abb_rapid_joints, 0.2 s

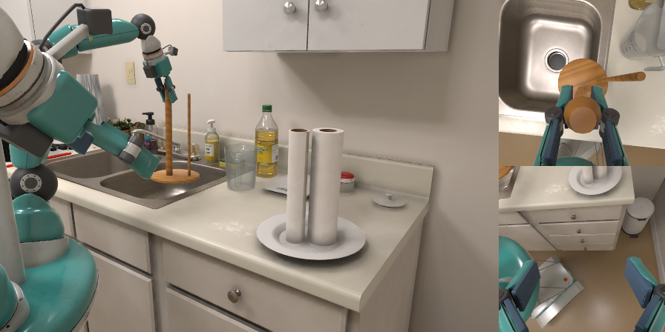R joints 40 -4 79 34 97 96, 373 -372 337, 43 63 -65, 75 -65 -13, 96. L joints 12 -2 75 147 -81 32, 403 482 322, 26 31 -91, 76 -65 0, 21. Torso joints 528. Camera 451 -820 449, 16 95 -27, 99 -17 0
T_ROB_R: MoveAbsJ [40.0,-4.0,78.9,33.9,97.2,95.8], vmax, fine, tool0;
T_ROB_R: g_MoveTo 96.0;
T_ROB_L: MoveAbsJ [12.4,-1.9,75.4,147.4,-80.9,32.3], vmax, fine, tool0;
T_ROB_L: g_MoveTo 21.4;
Set_torso [527.6];

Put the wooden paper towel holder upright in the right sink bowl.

T_ROB_R: MoveAbsJ [40.0,-4.0,78.9,33.8,97.2,95.7], vmax, fine, tool0;
T_ROB_L: MoveAbsJ [20.6,-0.6,71.4,148.2,-80.4,31.4], vmax, fine, tool0;
T_ROB_L: g_MoveTo 0.0;
